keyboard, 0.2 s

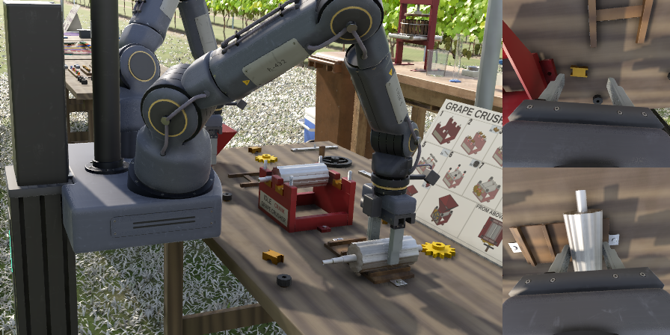R 268 477 1137, 0 100 0, 39 0 -92, 57. L -98 456 1723, 0 100 0, 23 0 -97, 78. Base. Camera 519, 1 27 96, 100 -4 0

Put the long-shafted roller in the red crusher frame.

R> r2 x10
